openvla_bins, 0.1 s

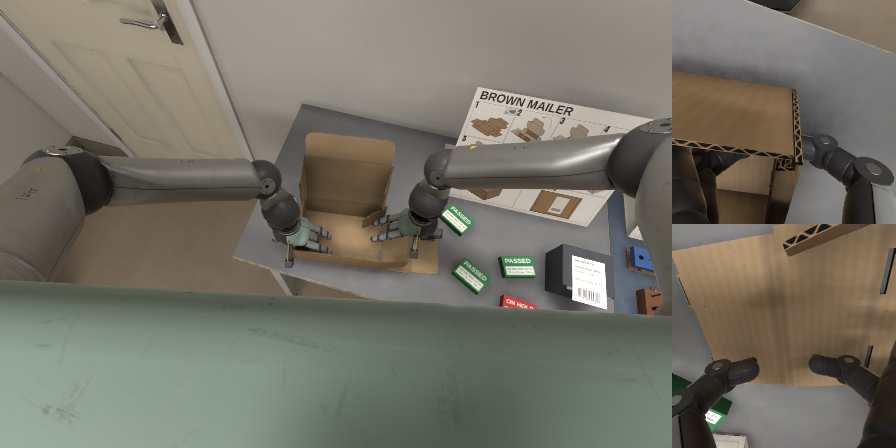R 206 35 862, 7 37 93, -99 -12 12, 40, tips 0 -30 129, 23 100 131, 0 28 130, -23 100 131. L -103 51 867, 5 34 94, -100 -5 7, 5, tips 0 11 128, 23 -85 142, 0 -12 129, -23 -80 144. Base. Head 3 66. Camera 822, 0 -41 -91

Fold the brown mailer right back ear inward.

123 123 130 128 127 128 81 128 128 128 128 128 128 128 128 128 128 129 128 128 128 128 128 128 128 0 128 128 128 128 128 128 128 128 128 128 128 128 128 128 128 128 128
